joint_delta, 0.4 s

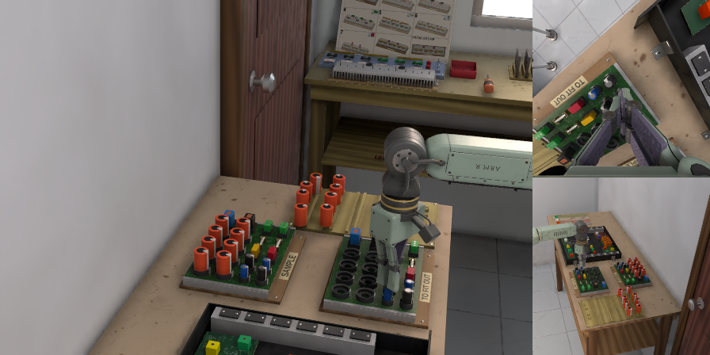R joints -40 109 94 73 71 91 -136, 830 19 68, 0 0 -100, 98 22 0, 0. Torso joints 568. Base. Camera 1544 939 809, -40 -81 -43, -90 44 3

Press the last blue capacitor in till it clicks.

R504483513500511485501501 B500500500
